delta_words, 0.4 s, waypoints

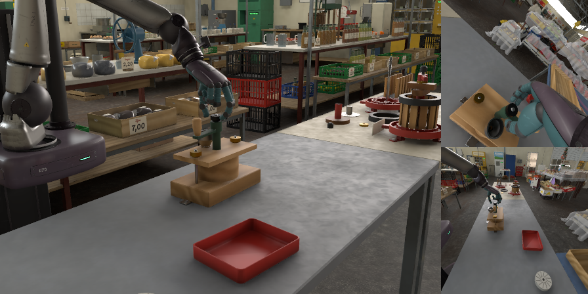R -16 242 1127, -1 100 1, 84 1 -54, 38, tips 15 20 124, 23 73 125, 7 73 125, -10 40 66, -21 39 59. Base. Camera 446, 0 28 96, 100 1 0

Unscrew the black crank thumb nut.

R right 1 near 1 tipnear 1 cw 55 open 1t501500500i501500500m500500500r500500500l500500500 B499500500
